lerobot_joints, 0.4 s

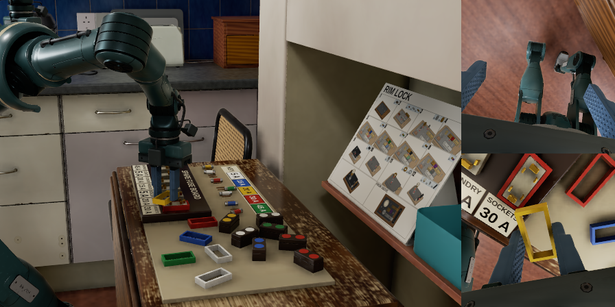R joints 31 108 -59 134 83 -61 21, 246 -406 833, -1 0 -100, 20 -98 0, 31. L joints 121 50 -89 126 -59 98 -102, 311 167 1076, 0 0 -100, 0 -100 0, 110. Torso joints 346. Base. Camera -702 -1288 1294, 77 57 -27, 60 -80 1
{"right_j1.pos": 30.8, "right_j2.pos": 107.5, "right_j3.pos": -59.0, "right_j4.pos": 133.6, "right_j5.pos": 82.6, "right_j6.pos": -60.6, "right_j7.pos": 21.3, "right_grip.pos": 29, "left_j1.pos": 121.0, "left_j2.pos": 50.0, "left_j3.pos": -88.9, "left_j4.pos": 125.8, "left_j5.pos": -59.0, "left_j6.pos": 97.9, "left_j7.pos": -101.6, "left_grip.pos": 100, "t1.pos": 346.0, "forward.pos": 0.0, "left.pos": 0.0, "turn_left.pos": 0.0}

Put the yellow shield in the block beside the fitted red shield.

{"right_j1.pos": 31.4, "right_j2.pos": 99.6, "right_j3.pos": -54.4, "right_j4.pos": 132.0, "right_j5.pos": 80.7, "right_j6.pos": -67.8, "right_j7.pos": 42.7, "right_grip.pos": 27, "left_j1.pos": 121.0, "left_j2.pos": 49.9, "left_j3.pos": -88.9, "left_j4.pos": 125.8, "left_j5.pos": -59.1, "left_j6.pos": 97.9, "left_j7.pos": -101.6, "left_grip.pos": 100, "t1.pos": 346.1, "forward.pos": 0.1, "left.pos": 0.0, "turn_left.pos": 0.0}
